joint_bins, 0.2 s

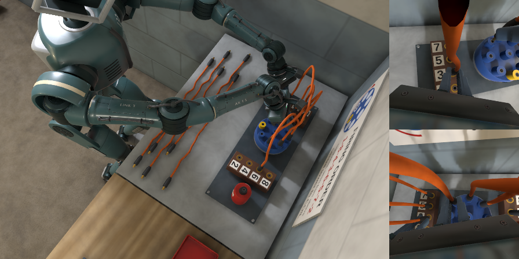R joints 92 -2 -102 37 72 -61 53, 725 -37 139, 58 -6 -81, -10 -99 0, 14. L joints 79 16 -82 47 87 -52 -14, 709 77 84, 44 -39 -81, -66 -75 0, 15. Torso joints 330. Base. Camera 481 -600 1139, -6 42 -90, 98 21 3

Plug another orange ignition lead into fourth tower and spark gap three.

124 126 128 124 127 130 126 0 125 125 128 123 127 129 127 1 128 128 128 128
